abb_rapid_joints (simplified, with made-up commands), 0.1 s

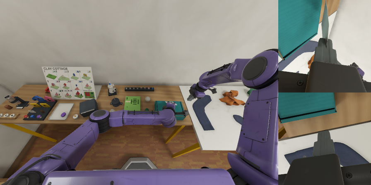R joints 131 14 -14 88 24 -49 -102, 538 -391 951, 4 10 -99, 100 -5 4, 0. L joints 60 -6 89 84 -16 75 -22, 487 -244 955, 73 -45 -52, 57 -3 82, 0. Torso joints 808. Base. Head -1 50. Camera 127 -3 1520, 65 -1 -76, -1 -100 0
T_ROB_R: MoveAbsJ [131.4,14.1,-13.8,87.7,24.3,-49.5,-102.2], v10, fine, tool0;
T_ROB_R: g_MoveTo 0.0;
T_ROB_L: MoveAbsJ [60.5,-6.4,88.8,84.3,-15.6,75.4,-21.5], v10, fine, tool0;
T_ROB_L: g_MoveTo 0.2;
Set_torso [808.4];
Set_base [0.0,0.0,0.0];
Set_head [-0.8,49.7];

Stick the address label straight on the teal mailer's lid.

T_ROB_R: MoveAbsJ [131.4,14.1,-13.7,87.6,24.3,-49.6,-102.1], v10, fine, tool0;
T_ROB_R: g_MoveTo 0.1;
T_ROB_L: MoveAbsJ [60.2,-7.3,88.9,83.1,-15.4,74.4,-21.3], v60, fine, tool0;
Set_base [-0.1,0.0,0.0];
